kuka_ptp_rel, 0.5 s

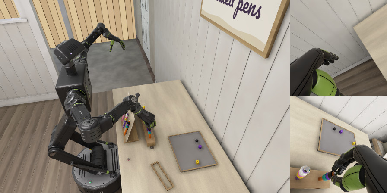R joints 122 70 -123 123 -119 74 -99, 454 -331 154, -1 0 -100, 92 -40 -1, 6, tips 15 35 125, 24 57 126, 7 56 126, -10 40 66, -22 39 60. L joints 90 93 -44 116 -88 99 -151, 338 431 348, 0 0 -100, -99 -10 0, 96, tips 15 12 123, 21 -106 124, 4 -106 125, -13 -107 122, -28 -104 102. Torso joints 414. Base. Camera 311 -1145 1035, 12 78 -62, 98 -19 -5

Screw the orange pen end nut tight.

R: PTP_REL {A1 -6.44, A2 -19.54, A3 3.57, A4 -13.48, A5 15.46, A6 27.35, A7 50.57}
R: GRIP(0.0)
R: SET_thumb({thumb_x 2.7, thumb_y 13.6, thumb_z -4.9})
R: SET_index({index_x -1.5, index_y -4.4, index_z -2.3})
R: SET_middle({middle_x -1.0, middle_y -5.0, middle_z -2.8})
R: SET_ring({ring_x 0.0, ring_y 0.0, ring_z -3.0})
R: SET_little({little_x 0.8, little_y 0.1, little_z -3.0})
L: PTP_REL {A1 -0.04, A2 0.14, A3 -0.06, A4 0.15, A5 0.04, A6 -0.15, A7 0.05}
